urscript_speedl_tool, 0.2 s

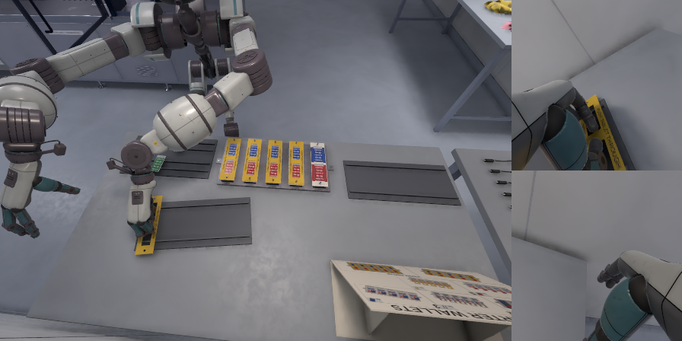R -595 602 289, 0 100 0, -44 0 -90, 119, tips 21 -14 152, 30 130 154, 6 130 154. L -376 749 304, 0 100 -7, -6 7 100, 4, tips 24 -40 133, 27 -73 136, 8 -54 88. Base. Camera 761, -2 82 57, 100 3 0

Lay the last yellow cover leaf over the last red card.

speedl(in_tool([0.000, 0.000, 0.000, 0.00, 0.00, 0.00]), a=5) # right
rq_move(0) # right
set_thumb([0.000, 0.000, 0.000]) # right
set_index([0.000, 0.000, 0.000]) # right
set_middle([0.000, 0.000, 0.000]) # right
speedl(in_tool([0.000, -0.002, -0.026, 0.00, 0.00, 0.00]), a=5) # left
rq_move(252) # left
set_thumb([0.000, 0.000, 0.000]) # left
set_index([0.000, 0.000, 0.000]) # left
set_middle([0.000, 0.000, 0.000]) # left
set_base([0.000, 0.000, 0.00])
